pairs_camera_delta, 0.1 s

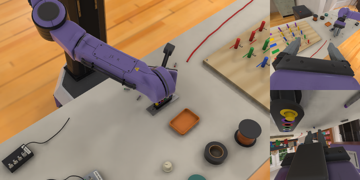R 83 -58 1047, 12 -22 97, -99 -14 10, 22. L 316 -380 1059, -3 99 -15, -100 -3 1, 94. Camera 1606, 2 -63 -78

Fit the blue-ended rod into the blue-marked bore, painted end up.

R: position x=-1 y=+7 z=+8 rotation rx=+0.0 ry=+0.3 rz=+0.3 | L: position x=+0 y=+0 z=+0
